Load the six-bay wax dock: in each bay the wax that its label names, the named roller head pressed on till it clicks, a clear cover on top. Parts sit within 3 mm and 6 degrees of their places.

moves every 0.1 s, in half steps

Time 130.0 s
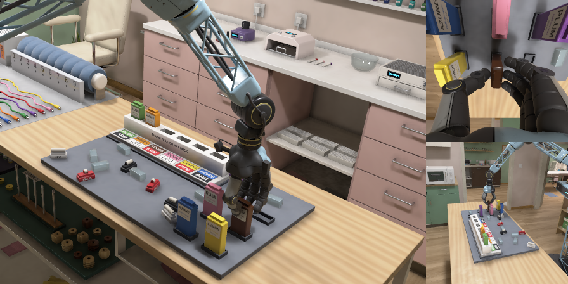C527 R532688531502600503565497576022t500475676i530521678m500521678r470521678e458535496

Rt500504500i500496500m500495500r500496500
R500502500t500501500i500501500m500499499r500499500
Rt500506498i500499499m500496498r500497499
Rt500511496i500496499m500494498r500495498
R500496500t500514494i500494498m500492497r500493497
R500474500t500513495r500493498
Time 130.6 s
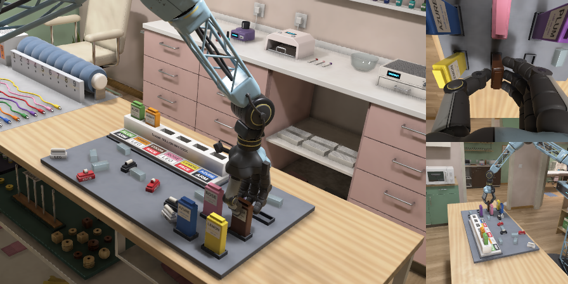C527 R532689531502600503565497576019t500478675i530519677m500520678r470519678e458535496

R500446500m500491497
R499412502
R494396507i500497499m500490497
R485394529i500498500m500489497
R473406552
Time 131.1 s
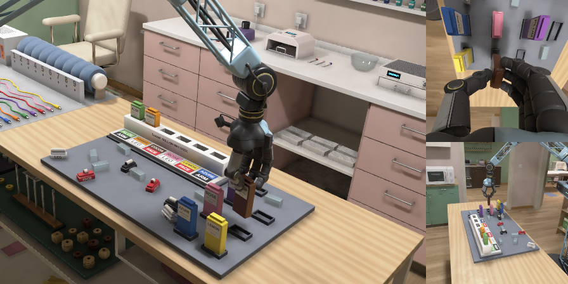C527 R531668533503600503565496576019t500479675i530514676m500522678r470517677e449523495

R463424577m500487496
R456442587
R452458596
R451466600502502501500
R448476602
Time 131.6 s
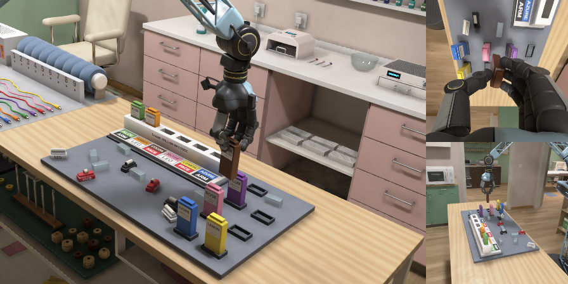C527 R520653555503600503565496576019t500479675i530513676m500522679r470517677e440513506

R448482602e477488545
R448488602e480492546
R448490602e479496550
R448494604e478498554
R448498604e480502555
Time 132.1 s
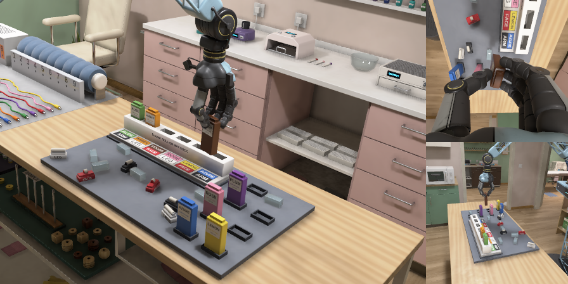C527 R507650581503600503566496575019t500479675i530513676m500522679r470517677e434511519

R448500604502500499500e482504555
R448504602e482508555
R446506601e482512557
R448508604e483516560
R448510604e482518562
